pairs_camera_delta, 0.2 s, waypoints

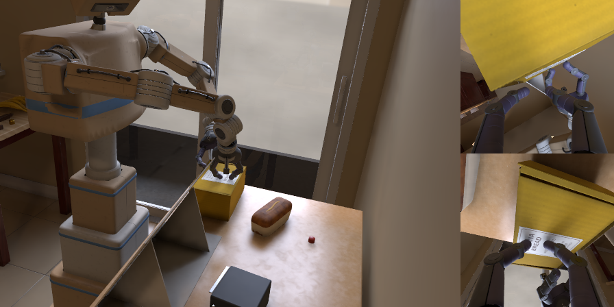R -15 75 1379, -3 64 77, -100 -6 1, 20, tips 0 -18 146, 0 18 147. L -71 32 1431, -3 67 -74, 93 -26 -27, 26, tips 0 22 146, 0 -21 147. Base. Camera 1628, 8 -90 -42

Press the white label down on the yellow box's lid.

R: position x=-2 y=+4 z=+1 rotation rx=-0.2 ry=-0.1 rz=+0.4 grip=+3 thumb thumb_x=+0 thumb_y=-3 thumb_z=+2 index index_x=+0 index_y=+0 index_z=+1 | L: position x=-3 y=-13 z=-1 grip=+14 thumb thumb_x=+0 thumb_y=+12 thumb_z=+1 index index_x=+0 index_y=-12 index_z=+0 | base forward=+0 left=+0 turn_left=+0.0
